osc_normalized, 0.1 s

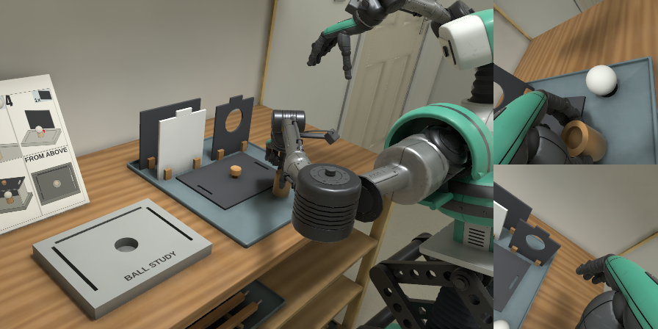R 454 77 1098, 0 0 -100, 100 0 0, 96, tips 15 -12 123, 21 106 124, 4 106 125, -13 107 122, -28 104 102. L 421 223 837, 0 0 -100, -65 76 0, 37, tips 15 -19 124, 24 -72 126, 6 -70 125, -10 -40 61, -21 -39 55. Base. Camera -208 1022 1395, 61 -64 -47, -67 -73 12

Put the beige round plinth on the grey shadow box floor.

[0.000, 0.000, 0.000, 0.000, 0.000, 0.000, -1.00, 0.000, 0.000, 0.000, 0.000, 0.000, 0.000, 0.000, 0.000, 0.000, 0.000, 0.000, 0.000, 0.000, 0.000, 0.000, 0.000, -0.002, 0.074, 0.000, 0.000, 0.000, 0.54, 0.000, 0.000, 0.000, -0.003, 0.006, -0.004, 0.000, 0.000, 0.000, 0.001, -0.002, -0.009, 0.000, 0.000, 0.000, 0.000, 0.000, 0.000]
